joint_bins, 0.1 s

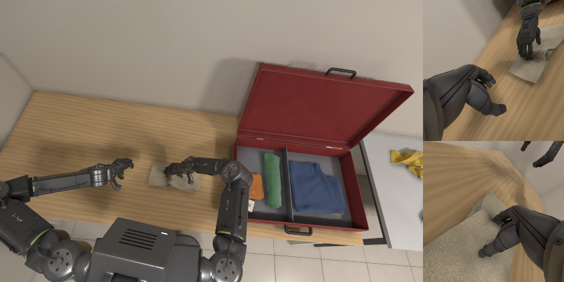R joints 84 13 -138 76 -16 17 91, 473 -2 798, 1 0 -100, 0 100 0, 69, tips 12 2 106, 18 82 106, 3 85 105, -11 82 102, -23 82 89. L joints 91 69 -122 128 34 -41 61, 429 213 927, 0 0 -100, -91 42 0, 50, tips 12 -8 104, 17 -71 105, 3 -70 105, -11 -71 102, -23 -73 92. Torso joints 786. Base. Camera 112 -88 1965, 45 -7 -89, 7 -99 12

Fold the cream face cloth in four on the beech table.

128 128 128 128 128 128 128 131 128 127 128 128 128 128 128 128 128 128 127 128 128 128 128 128 128 128 128 128 128 128 157 128 128 128 128 128 128 128 128 128 128 128 128 128 128 128 128 128 128 128
